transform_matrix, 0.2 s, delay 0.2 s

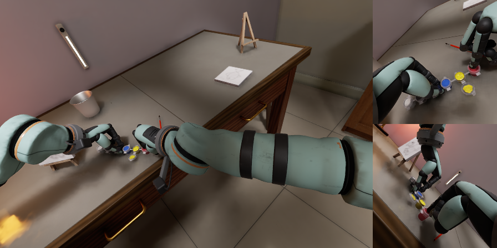R 492 329 28, 13 52 -84, 21 82 54, 0, tips 18 37 68, 15 40 104, 5 37 62. L 472 403 18, 11 -27 -96, -92 -38 0, 0, tips 12 -32 105, 14 -43 106, 5 -37 58. Camera 309 45 364, 58 43 -69, 42 -89 -20
right matrix: -0.970 0.209 0.127 0.492 0.245 0.818 0.520 0.329 0.005 0.535 -0.845 0.028; gripper: 0.000; thumb: 0.018 0.037 0.068; index: 0.015 0.040 0.104; middle: 0.005 0.037 0.062
left matrix: 0.368 -0.923 0.110 0.472 -0.883 -0.384 -0.271 0.403 0.292 0.002 -0.956 0.018; gripper: 0.000; thumb: 0.012 -0.032 0.105; index: 0.014 -0.043 0.106; middle: 0.005 -0.037 0.058

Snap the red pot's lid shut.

right matrix: -0.969 0.211 0.126 0.493 0.246 0.820 0.517 0.330 0.006 0.532 -0.847 0.016; index: 0.015 0.041 0.104; middle: 0.005 0.036 0.062
left matrix: 0.368 -0.923 0.110 0.472 -0.883 -0.384 -0.272 0.403 0.293 0.003 -0.956 0.018; thumb: 0.014 -0.040 0.103; index: 0.015 -0.040 0.104
